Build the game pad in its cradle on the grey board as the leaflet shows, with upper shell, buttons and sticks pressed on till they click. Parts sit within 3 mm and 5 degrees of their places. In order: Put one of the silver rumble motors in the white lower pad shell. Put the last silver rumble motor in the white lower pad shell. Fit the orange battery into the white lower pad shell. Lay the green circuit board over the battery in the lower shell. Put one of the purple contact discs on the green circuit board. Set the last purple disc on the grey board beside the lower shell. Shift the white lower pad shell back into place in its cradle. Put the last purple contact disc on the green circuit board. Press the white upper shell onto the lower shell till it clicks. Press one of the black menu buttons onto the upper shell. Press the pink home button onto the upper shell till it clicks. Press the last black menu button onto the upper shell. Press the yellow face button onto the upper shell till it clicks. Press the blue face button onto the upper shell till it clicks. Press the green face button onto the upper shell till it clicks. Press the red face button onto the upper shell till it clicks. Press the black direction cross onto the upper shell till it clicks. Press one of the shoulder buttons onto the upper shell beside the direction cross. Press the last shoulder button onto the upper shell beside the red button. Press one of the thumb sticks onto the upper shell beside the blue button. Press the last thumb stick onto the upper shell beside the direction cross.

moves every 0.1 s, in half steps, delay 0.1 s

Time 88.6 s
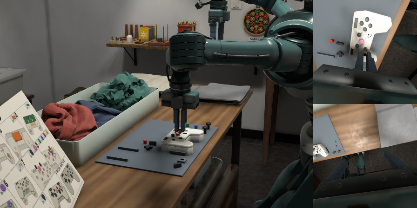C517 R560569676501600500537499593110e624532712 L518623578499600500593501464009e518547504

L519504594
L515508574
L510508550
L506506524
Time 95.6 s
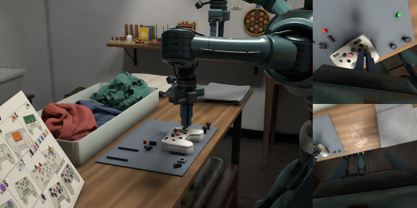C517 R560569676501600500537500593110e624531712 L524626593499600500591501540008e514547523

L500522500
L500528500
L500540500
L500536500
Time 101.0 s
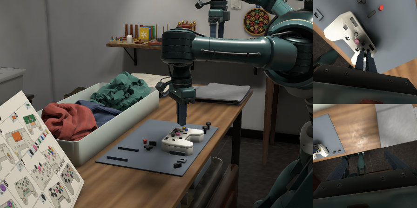C517 R560569676501600500537500593110e624532712 L520624592500600500463499593008e514547521

hold
hold
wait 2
L500500502
hold
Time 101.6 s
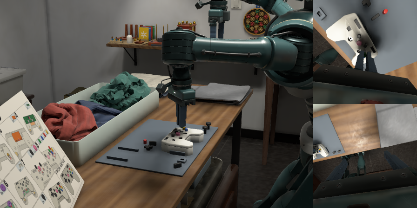C517 R560569676501600500537500593110e624532712 L519624591499600500459500591008e514548520

hold
hold
L500512500
L500522500e498504506
L500524500
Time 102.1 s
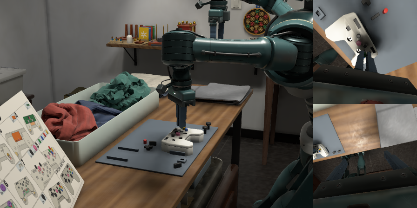C517 R560569676501600500537500593110e624532712 L519626592499600500460500591008e514548520

L500522500
L500532498
L500538500
L500534500
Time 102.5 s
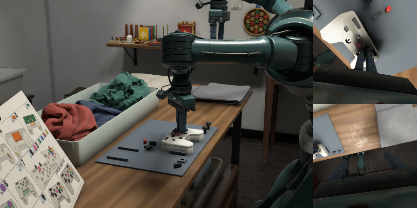C517 R560569676501600500537500593110e624531712 L519630591499600500459499591008e514550521

L500530500
L500514500
L500496500
L500492500
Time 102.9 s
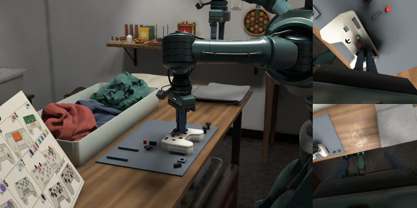C517 R560569676501600500537500593110e624531712 L519630592499600500460500591009e514550521

hold
hold
L500496500
hold
hold
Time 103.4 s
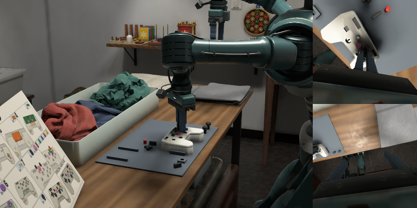C517 R560569676501600500537500593110e624531712 L519629592499600500460499591009e514550521

L500502500
L500504500498500500510
L500504500498500500506
hold
hold
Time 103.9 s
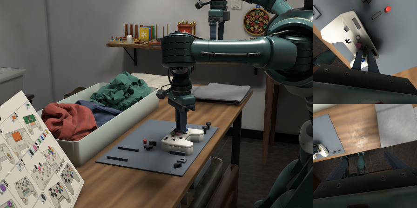C517 R560569676501600500537500593110e624531712 L519629592499600500459500591016e514550521

hold
L500488500
L498478500500502500500
L478474496500516500500
L454482492500532500504e504484486
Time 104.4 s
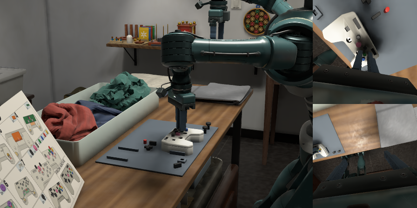C517 R560569676501600500537500593110e624531712 L519627592499600500460500592015e514549521

L426494489500550500500
L406504487500566500500
L396514485500574500500
L398524485500574500500
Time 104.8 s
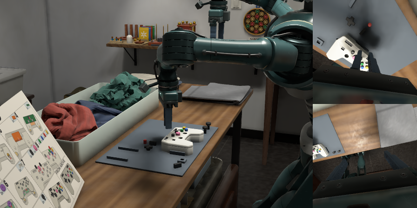C517 R560569676501600500537500593110e624532712 L505625589499600500492500600019e514548519

L418526489500558500500e496518514
L446526492500540500500e498512510
L474516496500522502500
L492508498
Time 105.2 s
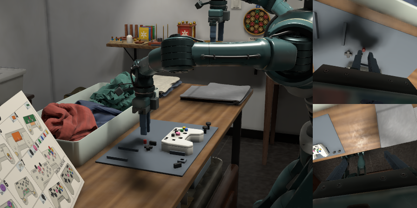C517 R560569676501600500537500593110e624531712 L489630587500600499533500595019e514552521

hold
hold
L500512500
L500522500
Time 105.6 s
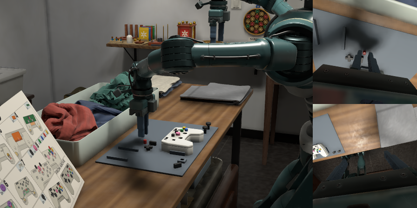C517 R560569676501600500537500593110e624531712 L488631586499600499536501593019e514552521

L500526500
L500520502
L500512502
L500508500
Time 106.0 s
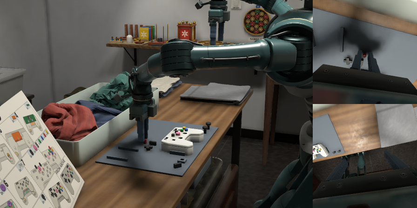C517 R560569676501600500537500593110e624531712 L487635586499600499536501593019e514555522

hold
hold
L500500500500500500481
hold
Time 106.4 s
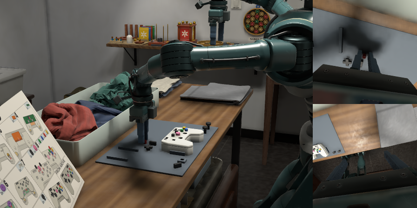C517 R560569676501600500537500593110e624531712 L487637586499600499536501593019e514555522

hold
hold
L500496500
L500484500
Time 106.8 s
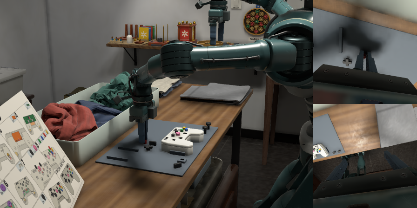C517 R560569676501600500537500593110e624531712 L487637586499600499536501593009e514555522

L504472502
L520464506
L540464514
L566468521e500476502
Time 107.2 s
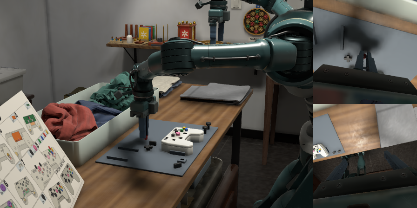C517 R560569676501600500537500593110e624531712 L489632587499600499536501593009e514553521

L588472529e500472508
L596478531
L594484529
L574490525
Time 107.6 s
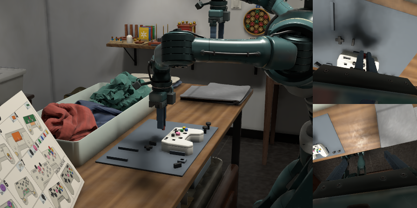C517 R560569676501600500537500593110e624532712 L505626593499600499536501593009e514548522

L550498518
L524502508
L508502502
hold
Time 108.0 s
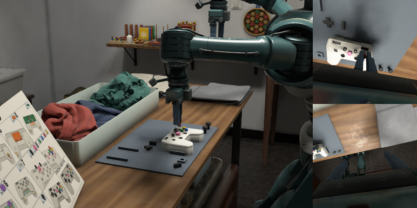C517 R560569676501600500537500593110e624531712 L517625597499600500536501593009e513548525

hold
L500510500
L500520500
L500522500
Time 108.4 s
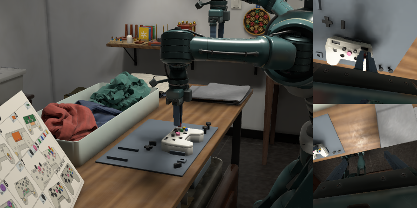C517 R560569676501600500537500593110e624531712 L517626596499600500536501593009e513548525

L500522500
L500530500
L500536500
L500534500
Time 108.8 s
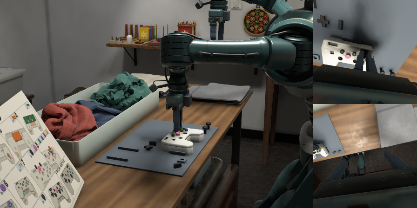C517 R560569676501600500537500593110e624531712 L517630596499600500536501593009e513551526

L500530500
L500514498e500500498
L500496498e500488498
Re500500500 L500494500e500492498
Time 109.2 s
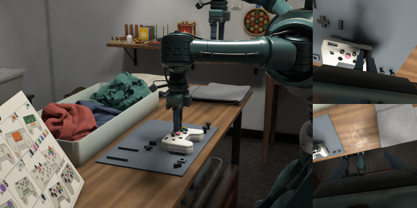C517 R560569676501600500537500593110e624531712 L517630597499600500536501593009e513551526

L502494500
L502496500
hold
hold
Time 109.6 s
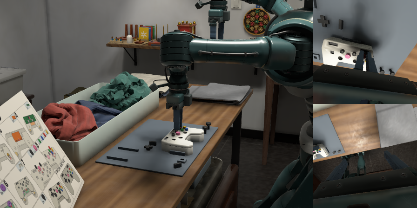C517 R560569676501600500537500593110e624531712 L517629597499600500536501593009e513550526

hold
L500502500
L500504500500500500510
L500504500500500500506
hold
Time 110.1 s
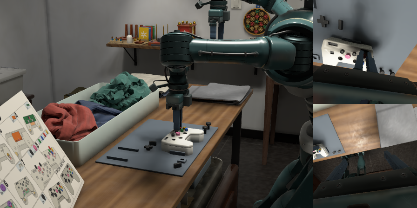C517 R560569676501600500537500593110e624531712 L517629597499600500536500593015e513550526

hold
L500498500
L500488500
L498478498500502500500
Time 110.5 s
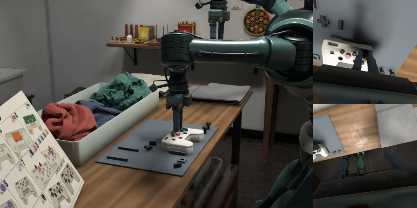C517 R560569676501600500537500593110e624531712 L517629597499600500536500593015e513550526

L490478490500516500500
L480484480500534500520
L468492466500558500500
L458496458500574500500e506496462
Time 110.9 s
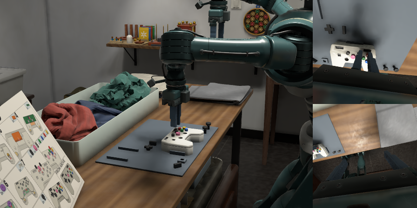C517 R560569676501600500537500593110e624531712 L514625594499600500551500586021e514548523

L452498452500582500500e508498460
L450500452500584500500e510496458
L452504452500584500500
L450506454500586500500
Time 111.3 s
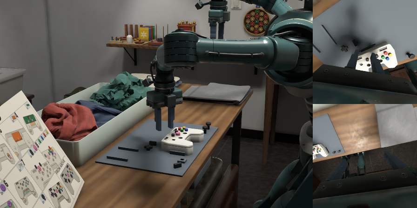C517 R560569676501600500537500593110e624532712 L504625584499600500590501544035e515548514

L452512452498586500500
L454514454498582500500
L464512464500564502500e506500482
L476512476500544502500e504502488
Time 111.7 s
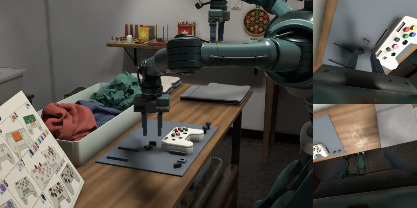C517 R560569676501600500537500593110e624532712 L494627574500600499599500487035e517550507

L488506488500522500500e502502494
L496504496500508500500
hold
hold
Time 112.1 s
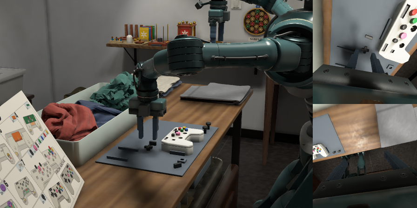C517 R560569676501600500537500593110e624532712 L492628572499600500596501473035e518550506

L500522500
L500540500500502500500
L502540500
L500526502500502500500
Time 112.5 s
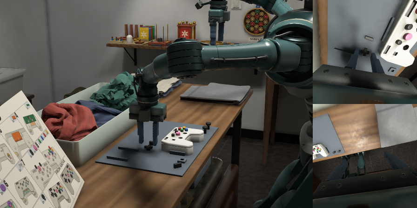C517 R560569676501600500537500593110e624532712 L492634572499600500596501472035e517552506

L500514500
L500508500
hold
hold
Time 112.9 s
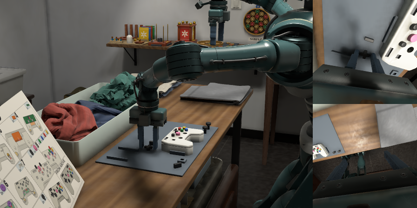C517 R560569676501600500537500593110e624532712 L492637572499600500596501471035e517554507

L500500500500500500465
hold
hold
hold
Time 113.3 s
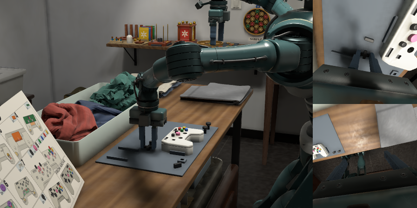C517 R560569676501600500537500593110e624532712 L492637572499600500596501471026e517554507

L500494500
L500472500
L502446500
L520438500500502500500e506464488
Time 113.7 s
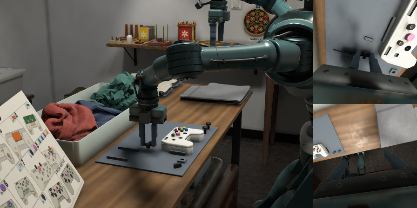C517 R560569676501600500537500593110e624532712 L492633572499600500596501471026e517553507

L544444502500506500500e508466484
L572464501500510500500
L586486501500510500500
L576504501500508498500
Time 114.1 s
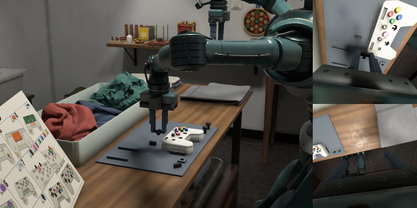C517 R560569676501600500537500593110e624531712 L503623572498600500594501467026e519547503

L552510502500506498500
L528510500
hold
hold
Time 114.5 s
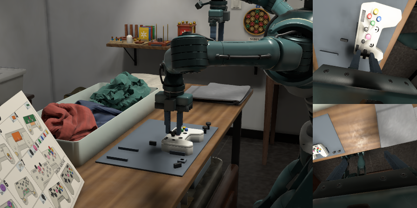C517 R560569676501600500537500593110e624531712 L512625573499600500593501463026e519548501

hold
L498510502498504500500
L500520502
L500524500
L500522500
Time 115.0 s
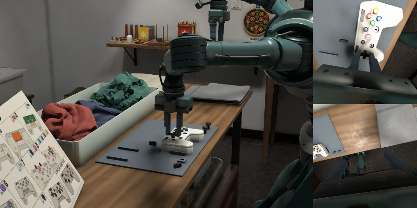C517 R560569676501600500537500593110e624531712 L512627573499600499592500462026e519549502

L500528500
L500540500
L500536500500502500500
L500532498e498508504
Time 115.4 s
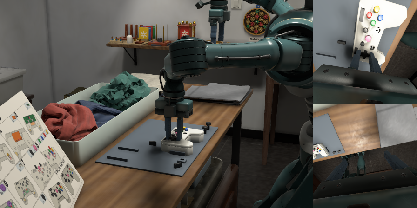C517 R561569676501600500537500593110e624531712 L512630573499600499592501462026e518550503

L500512498e500498500
L500496498e502494496
L500492498e502496496
Le500496502
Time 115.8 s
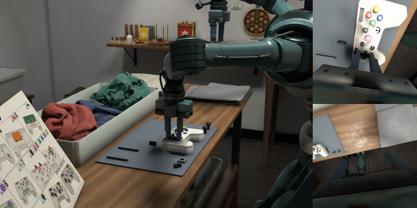C517 R560569676501600500537500593110e624532712 L512630573499600499592501461026e519550503

hold
hold
hold
hold
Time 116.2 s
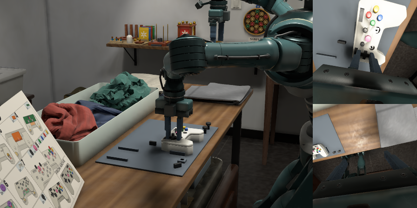C517 R560569676501600500537500593110e624532712 L512629573499600499592501461026e519549503

L500500500
L500502500500500500510
L500502500500500500506
hold
hold
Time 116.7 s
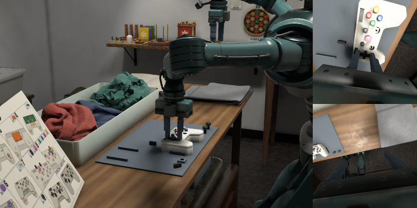C517 R560569676501600500537500593110e624531712 L512629573498600499592501461032e518549503

L500498500
L500488500
L496478502
L482476512500498500500
L466484524
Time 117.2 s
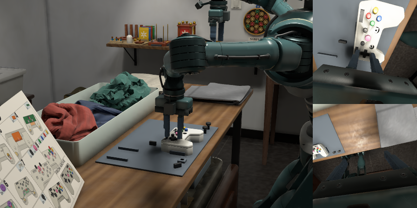C517 R560569676501600500537500593110e624532712 L512627573499600499592501461032e519549503

L442498539500498500500
L428510547502496500500
L438518541e484508552
L458518528
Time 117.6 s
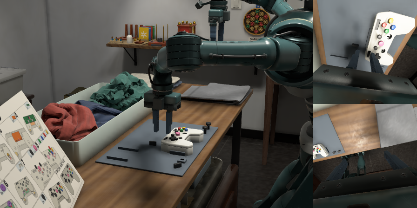C517 R560569676501600500537500593110e624532712 L501626580499600499593501463032e516549510

L478512514500500500500
hold
hold
hold
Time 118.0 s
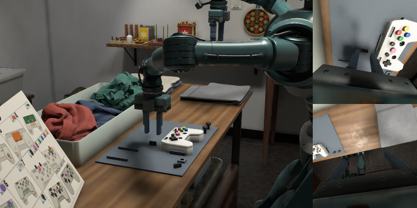C517 R560569676501600500537499593110e624531712 L496628584500600499593500464032e515550516

hold
L500522500
L500542500500502500500
L502542498
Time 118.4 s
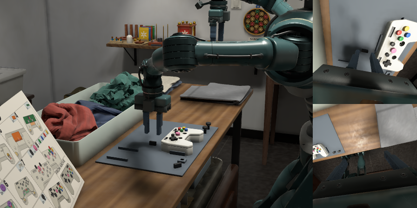C517 R560569676501600500537500593110e624531712 L496630584499600500593501464032e515551516

L500526498
L500514500
L500508500500500500468
hold
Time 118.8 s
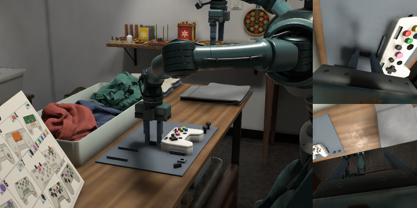C517 R560569676501600500537500593110e624531712 L496636583500600499593500463032e514554517

hold
hold
L500496500500498500500
L502478498500486500500
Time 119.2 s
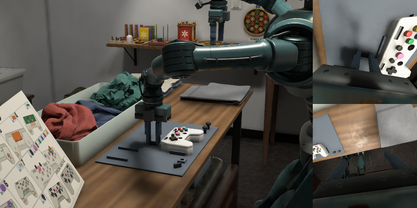C517 R560569676501600500537500593110e624531712 L496637583500600499593500463023e514554517

L506458496500468502500
L510448492500448500500
L514452490500436500500e506472480
L516464488500428500500e506474482
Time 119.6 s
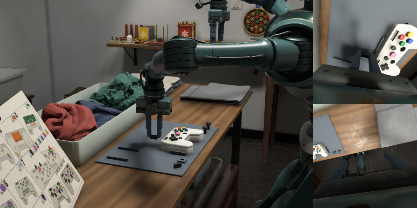C517 R560569676501600500537500593110e624531712 L497630583499600500599501483023e515551514

L516476488500426500500e506482484
L516486486500426498500e506492482
L514490486500426498500e506492482
L516494488500426500500
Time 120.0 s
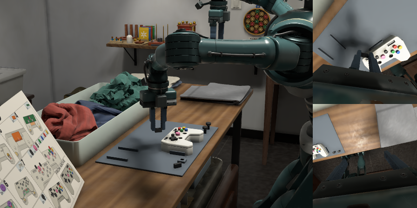C517 R560569676501600500537500593110e624532712 L500624580499600500594501534023e516547510

L516496488500426500500
L516496488500426500500
L514496488500428500500
L512498492500444500500
